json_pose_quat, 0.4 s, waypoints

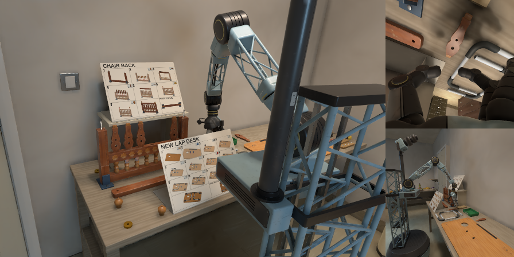R 660 -27 858, -22 -2 -98, 52 -85 -10, 36, tips 0 -31 158, 30 125 157, 0 28 161, -30 124 158. Base. Camera -519 640 1469, 85 -38 -35, -39 -92 6
{"arm": {"position": [0.660, -0.027, 0.858], "rotation": [0.021, -0.955, -0.276, 0.108], "gripper": 0.036, "thumb": [0.000, -0.031, 0.158], "index": [0.030, 0.125, 0.157], "middle": [0.000, 0.028, 0.161], "ring": [-0.030, 0.124, 0.158]}, "base": [0.000, 0.000, 0.000]}

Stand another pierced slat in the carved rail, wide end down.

{"arm": {"position": [0.734, -0.009, 0.775], "rotation": [-0.031, -0.976, -0.089, 0.194], "middle": [0.000, 0.029, 0.161], "ring": [-0.030, 0.125, 0.157]}}
